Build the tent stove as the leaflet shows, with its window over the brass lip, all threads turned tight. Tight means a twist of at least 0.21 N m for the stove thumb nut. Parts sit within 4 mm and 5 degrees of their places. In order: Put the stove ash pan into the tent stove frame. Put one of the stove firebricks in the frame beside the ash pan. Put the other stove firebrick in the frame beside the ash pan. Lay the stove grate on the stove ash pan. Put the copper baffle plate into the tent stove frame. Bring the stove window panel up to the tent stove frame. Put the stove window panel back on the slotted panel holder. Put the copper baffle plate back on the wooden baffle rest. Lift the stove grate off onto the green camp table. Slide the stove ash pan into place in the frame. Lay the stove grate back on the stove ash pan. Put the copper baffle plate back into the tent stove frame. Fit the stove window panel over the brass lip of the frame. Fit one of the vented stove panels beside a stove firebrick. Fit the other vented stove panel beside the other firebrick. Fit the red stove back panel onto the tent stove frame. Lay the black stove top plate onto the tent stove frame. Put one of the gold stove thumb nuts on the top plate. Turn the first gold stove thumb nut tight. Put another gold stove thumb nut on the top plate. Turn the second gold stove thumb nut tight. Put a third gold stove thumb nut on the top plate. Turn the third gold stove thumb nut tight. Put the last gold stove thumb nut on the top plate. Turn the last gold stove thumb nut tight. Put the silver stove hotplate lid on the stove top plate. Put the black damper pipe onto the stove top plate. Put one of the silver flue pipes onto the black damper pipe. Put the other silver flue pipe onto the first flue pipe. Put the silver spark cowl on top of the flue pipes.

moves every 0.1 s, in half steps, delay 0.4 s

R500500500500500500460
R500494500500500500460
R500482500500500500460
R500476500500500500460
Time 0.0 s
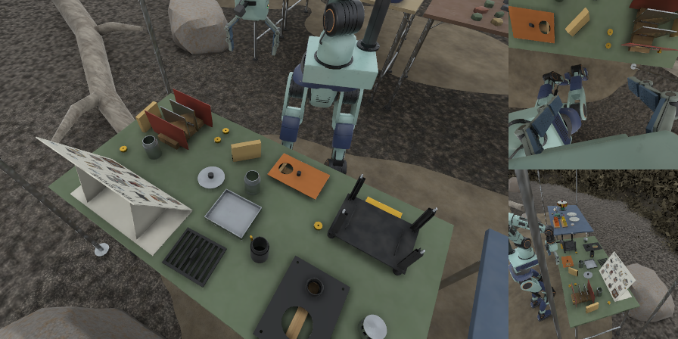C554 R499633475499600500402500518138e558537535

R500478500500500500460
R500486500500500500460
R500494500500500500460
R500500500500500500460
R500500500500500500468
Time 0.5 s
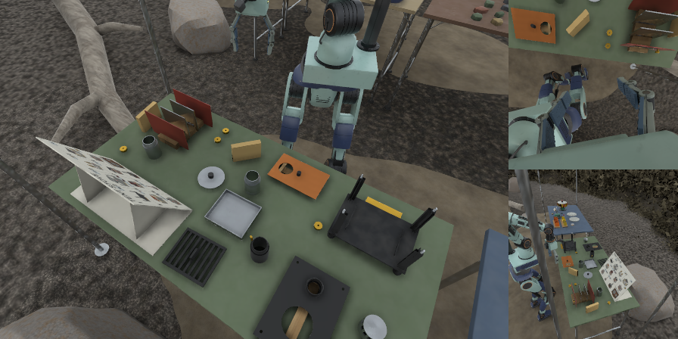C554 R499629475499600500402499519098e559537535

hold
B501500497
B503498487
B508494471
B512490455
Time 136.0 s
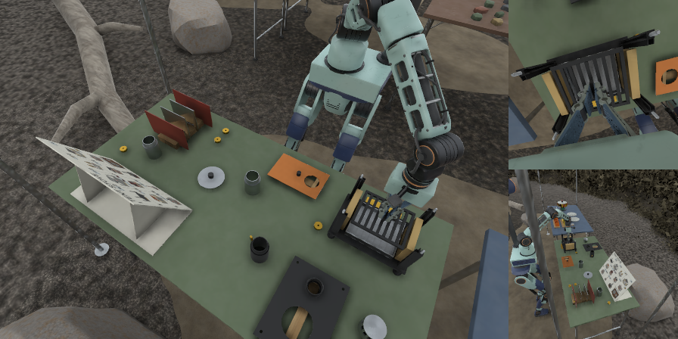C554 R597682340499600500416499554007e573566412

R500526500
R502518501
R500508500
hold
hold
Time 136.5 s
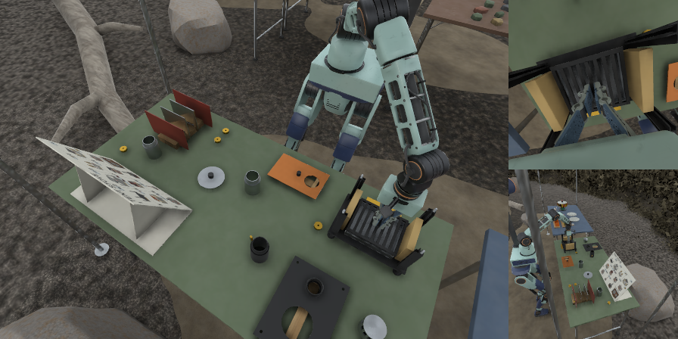C554 R597694340500600501416500554007e573573408

R499504502500500500536
hold
hold
hold
hold
hold
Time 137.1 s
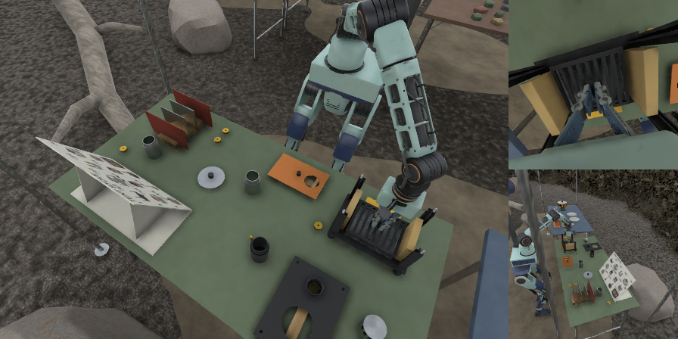C554 R597696340500600501416500554012e573574407

R500490500
R500474500
R496452503
R492432507
R479426523
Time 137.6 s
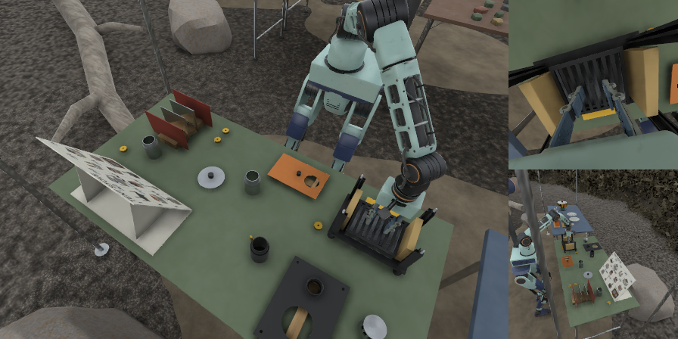C554 R597696340500600501416500554044e573574407

R460432547
R439438565500500500500
R428440578e458430577
R423442584
R422446586
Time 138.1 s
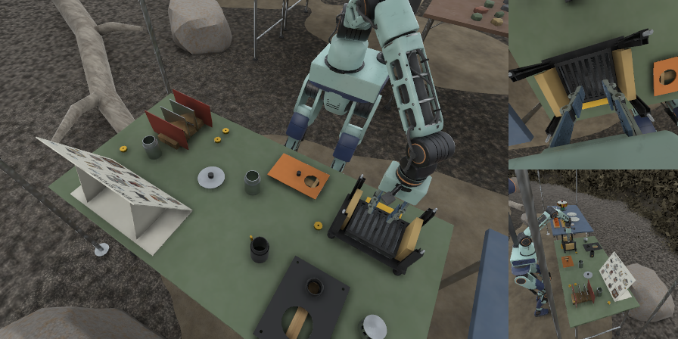C554 R593681344500600500416500554044e571565413

R422472586
R424518582
R427556579
R428572578
R431574577
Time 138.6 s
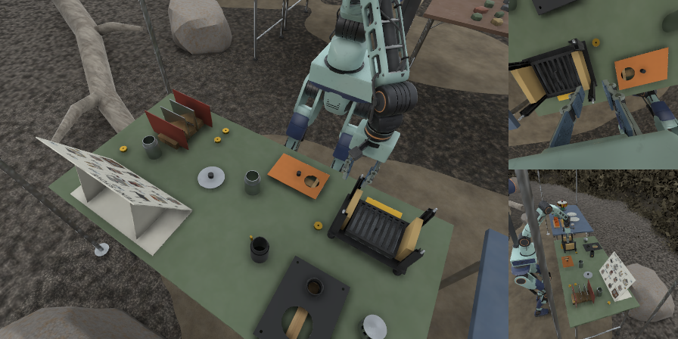C554 R573665365500600499416501554044e562546434

R435574572e459516506
R442566564e460518504
R449556555e466518500
R462544543e476514499
R474530529e485510499
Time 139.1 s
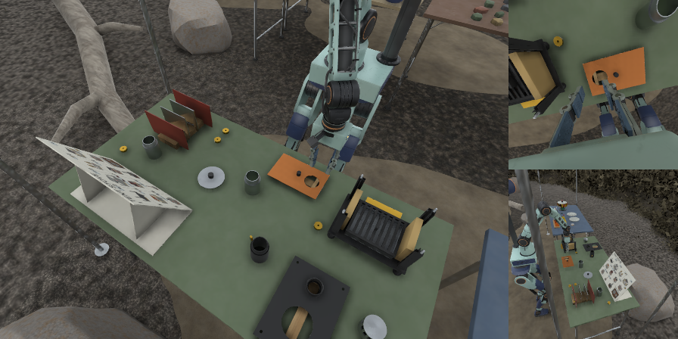C554 R553681387500600500416500554044e554543443

R485516517e492506498
hold
hold
hold
hold
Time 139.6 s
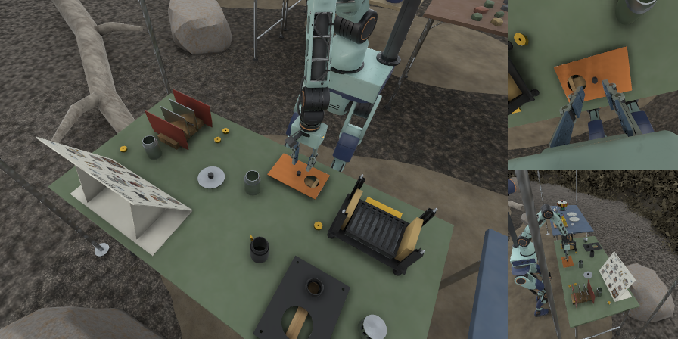C554 R542694399500600500416500554044e545548443

hold
R498514499499500502500
R497532496
R498546499
R498552499
R500544500
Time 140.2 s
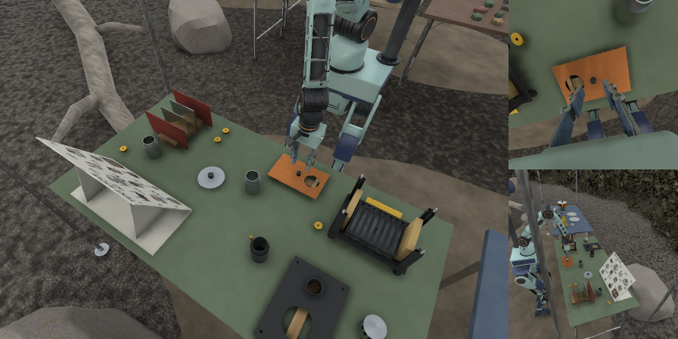C554 R542694399500600500416500554044e545548443

R500532500
R500516500
hold
hold
hold
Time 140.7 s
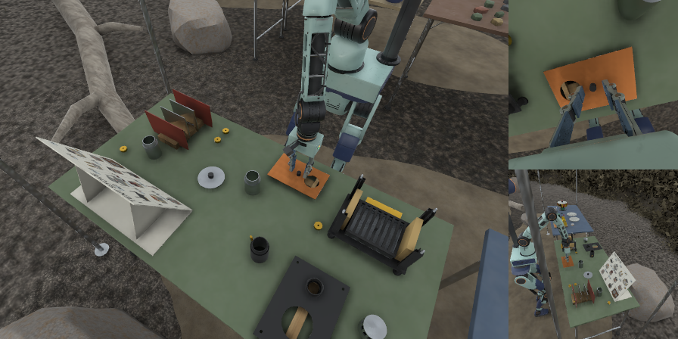C554 R542705398500600500416500554044e544555434

R500500500498500499463
hold
hold
hold
hold
